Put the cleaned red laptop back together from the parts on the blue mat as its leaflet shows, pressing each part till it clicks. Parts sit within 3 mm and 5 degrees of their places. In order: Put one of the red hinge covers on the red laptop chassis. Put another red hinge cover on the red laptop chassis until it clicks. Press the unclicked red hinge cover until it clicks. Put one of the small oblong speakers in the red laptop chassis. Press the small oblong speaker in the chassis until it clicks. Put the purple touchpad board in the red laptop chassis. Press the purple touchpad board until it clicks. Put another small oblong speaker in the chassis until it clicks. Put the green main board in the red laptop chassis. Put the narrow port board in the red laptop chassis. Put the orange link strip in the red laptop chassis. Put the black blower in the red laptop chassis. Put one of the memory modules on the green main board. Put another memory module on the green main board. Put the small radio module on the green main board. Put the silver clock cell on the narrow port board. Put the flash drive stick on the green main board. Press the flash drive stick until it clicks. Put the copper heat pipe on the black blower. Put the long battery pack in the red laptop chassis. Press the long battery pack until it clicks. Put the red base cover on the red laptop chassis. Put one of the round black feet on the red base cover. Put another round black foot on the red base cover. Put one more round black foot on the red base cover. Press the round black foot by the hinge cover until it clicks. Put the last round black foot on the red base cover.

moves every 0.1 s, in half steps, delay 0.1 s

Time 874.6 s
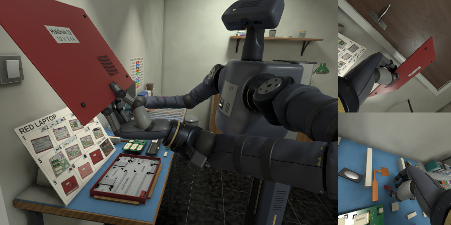C517 R441619537499600499424500565013t515527624i515566625m507543574r490540566l479539560e534574555 L473520346450414509586450505000t515459624i521447625m505449625r488451618l472447608e577530297

hold
hold
Ri500501500
Rt499496501i499506501
Rt499484502i499519502
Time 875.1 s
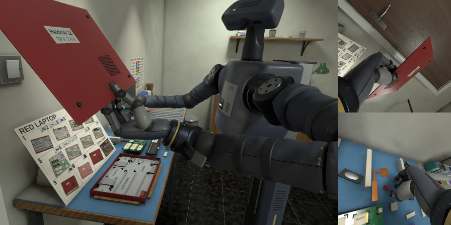C517 R441618537499600499424500565014t515526625i515568626m507543574r490540566l479539560e534574555 L473520346450414509586450505000t515459624i520447625m505449625r488452618l472447608e577530297

Rt500471501i500531500
Rt501467498i501531497
Rt501476496i501520496
hold
